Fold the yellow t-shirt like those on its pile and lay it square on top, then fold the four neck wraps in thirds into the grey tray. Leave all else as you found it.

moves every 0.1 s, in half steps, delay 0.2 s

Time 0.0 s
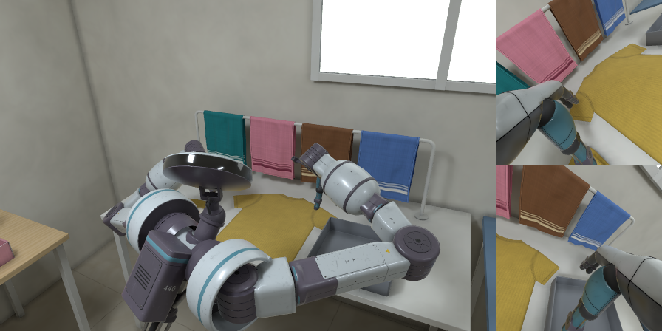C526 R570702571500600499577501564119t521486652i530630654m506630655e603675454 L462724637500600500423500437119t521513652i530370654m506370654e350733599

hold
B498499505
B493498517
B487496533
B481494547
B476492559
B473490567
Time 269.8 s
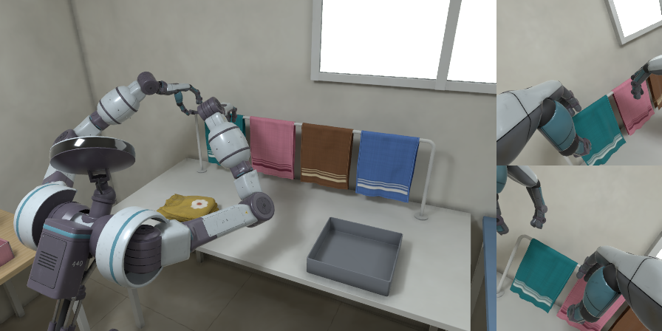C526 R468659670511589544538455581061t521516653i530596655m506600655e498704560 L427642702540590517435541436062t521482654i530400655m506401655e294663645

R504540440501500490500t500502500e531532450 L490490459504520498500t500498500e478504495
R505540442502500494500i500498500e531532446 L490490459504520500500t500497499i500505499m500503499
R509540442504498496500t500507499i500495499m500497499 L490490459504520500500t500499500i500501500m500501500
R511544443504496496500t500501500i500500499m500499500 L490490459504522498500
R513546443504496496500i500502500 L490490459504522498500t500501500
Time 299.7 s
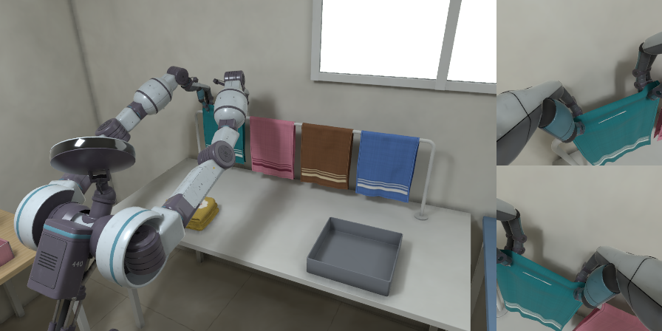C526 R481657720486597519546490588000t522550652i530568654m506568654e462659586 L441657742523597499453510412000t522449652i530430654m505436655e345651641

R500498500
R500498500 L500496500
hold
R500498500
R500498500 L500498500
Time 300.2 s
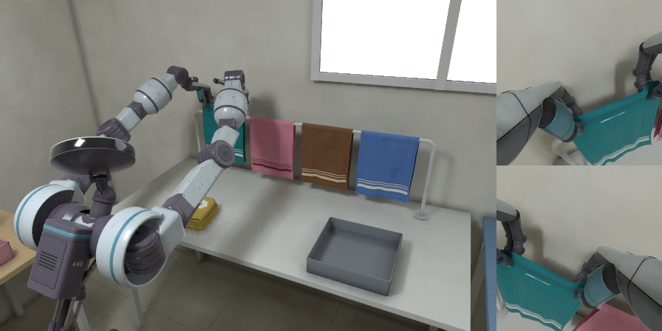C526 R481657720486597519546490588000t522550652i530568654m506568654e462659586 L442656742523597499453510412000t522450652i530430654m505437654e345651641

R500496500
R500498500
L500498500
hold
hold
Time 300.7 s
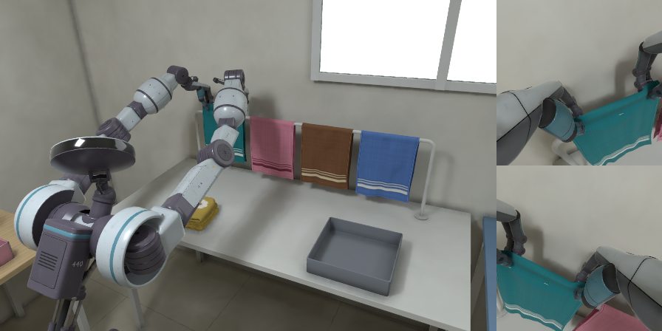C526 R481656720486597519546490588000t522550652i530568654m506568654e461658586 L442656742523597499453510412000t522450652i530430654m505437654e346650641

hold
hold
L500502500
R502502500 L500504502
hold
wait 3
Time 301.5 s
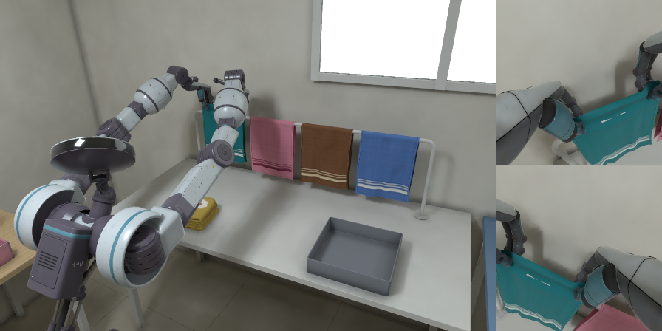C526 R481656720486597519546490588000t522550652i530568654m506568653e461658586 L442656742523597499453510412000t522450652i530430654m505437654e346650641

hold
hold
hold
hold
hold
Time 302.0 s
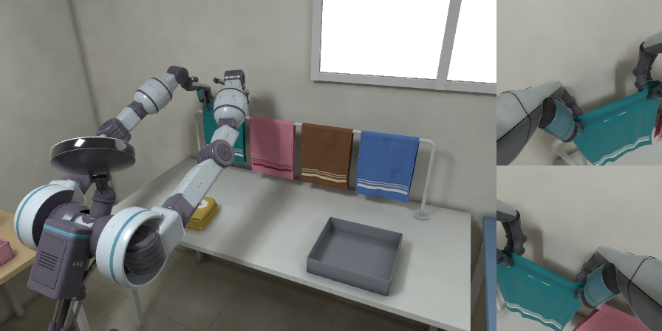C526 R481656720486597519546490588000t522550652i530568654m506568653e461658586 L442656742523597499453510412000t522450652i530430654m505437654e346650641

hold
R498500498502500498500 L498500496502500498500
R496500494506500496500 L496500492506500496500
R495502490510500495500 L493502490510500497500t500498499
R493500486512500495500 L491502485512500495500e431518516
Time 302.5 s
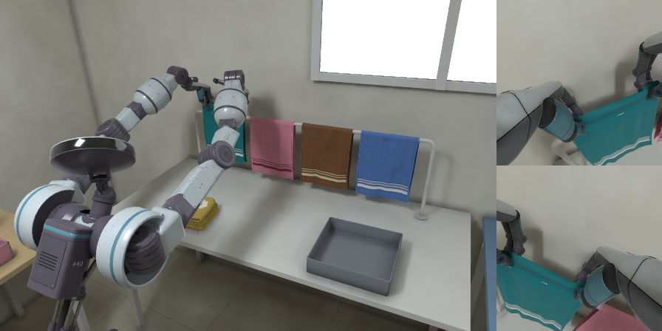C526 R481656720487597520546488588000t522550652i530568654m506568653e462659586 L441656741524597500454512412000t522450652i530430654m505437654e345651642

R491502481514500493500 L489502479515500491500
R489504477517500491500 L487502477517500489500t500497499i500502499m500502499
R487506477519498491500 L487506477517500489500t500496499
R489508479519498491500 L487510479519500489500t500495499i500503499m501503499
R491512479523500487500e542568470 L487514477523500487500t500494498i500504499
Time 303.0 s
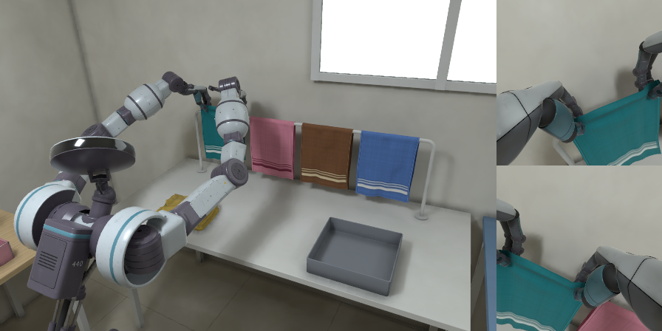C526 R479657716495594534545472585000t522550652i530568654m506568653e474677582 L439656737531594514455527415000t522450652i530431654m505437654e326657646

R489518477527500486500 L487518477527500486500t500493498
R487524477529498486500 L487524477527502484500
R489528479529498486500 L489528479527502484500i499505498m500504498
R493532486527500486500 L491532485529500486500
R495534490527500486500 L495532490529500486500t500492497e452552495
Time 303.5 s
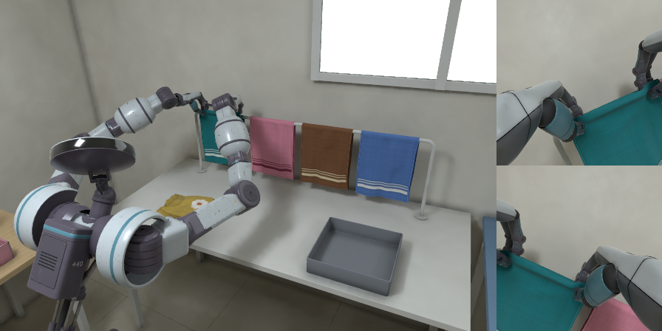C526 R476660711505585553540450577000t522550652i530568654m506568653e484698574 L437660732541585534460550423000t522449652i530431654m506437655e306668647

R496532494527500486500 L496532494527500486500
R500532496527500488500 L498532498525500485500
R500530500525500487500 L500534502525500485500
R502532502525500487500 L500532504525500487500
R502528504523500487500 L500530504523500489500
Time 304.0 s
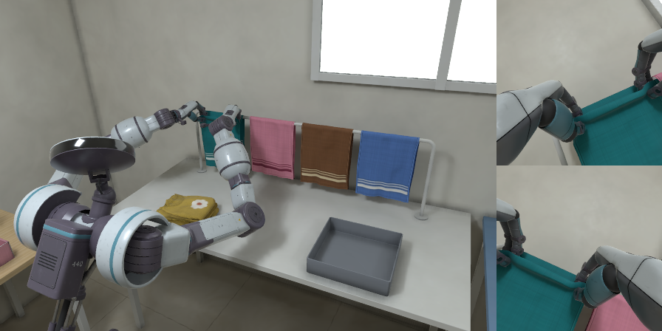C526 R475668709515566574531426559000t522550652i530568654m506568653e488718565 L435668730552566555469574441000t522449652i529431654m506437654e295683646

R502526504519500489500e495544482 L502526504519500489500
R502518504514500493500 L502520506515500491500
R504514502510500495500 L502514506510500495500
R502506502
hold
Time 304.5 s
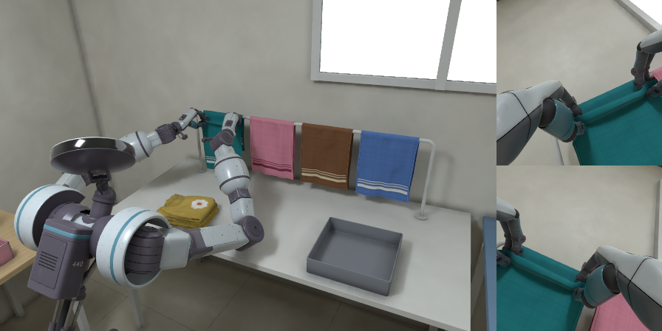C526 R476673710521551584524414546000t522550652i530568654m506568653e487731560 L436673731558550564476586454000t522449652i529431654m506437654e294700645

L500500502
hold
hold
hold
hold
